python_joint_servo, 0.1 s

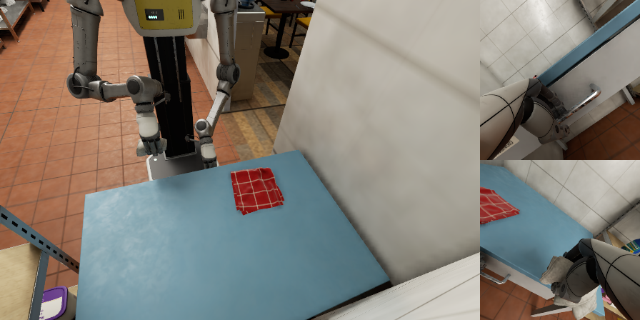R joints 12 24 -43 118 -5 -87 56, 525 -148 973, 0 0 -100, 100 -9 0, 11, tips 16 37 134, 25 63 135, 6 64 135, -12 62 132. L joints 6 10 -50 59 -76 -35 110, 536 53 746, 43 -3 -90, -90 6 -43, 18, tips 16 -32 134, 25 -66 136, 7 -66 136, -11 -66 132. Torso joints 930. Base. Camera 1196 -134 1642, -59 31 -75, 36 93 10
right.servo_j([0.207, 0.415, -0.753, 2.061, -0.084, -1.527, 0.975])
right.gripper.move(0.011)
right.move_thumb(0.016, 0.037, 0.134)
right.move_index(0.025, 0.063, 0.135)
right.move_middle(0.006, 0.064, 0.135)
right.move_ring(-0.012, 0.062, 0.132)
left.servo_j([0.112, 0.173, -0.875, 1.031, -1.321, -0.615, 1.928])
left.gripper.move(0.018)
left.move_thumb(0.016, -0.032, 0.134)
left.move_index(0.025, -0.066, 0.136)
left.move_middle(0.007, -0.066, 0.136)
left.move_ring(-0.011, -0.066, 0.132)
torso.move(0.930)
base.move(0.000, 0.000, 0.000)

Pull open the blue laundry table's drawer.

right.servo_j([0.206, 0.415, -0.753, 2.062, -0.086, -1.529, 0.976])
right.gripper.move(0.000)
right.move_thumb(0.017, 0.052, 0.129)
right.move_index(0.023, 0.055, 0.132)
right.move_middle(0.006, 0.060, 0.133)
right.move_ring(-0.011, 0.060, 0.132)
left.servo_j([0.107, 0.174, -0.875, 1.037, -1.318, -0.616, 1.922])
left.gripper.move(0.009)
left.move_thumb(0.016, -0.037, 0.134)
left.move_index(0.025, -0.062, 0.136)
left.move_middle(0.007, -0.061, 0.136)
left.move_ring(-0.011, -0.060, 0.132)
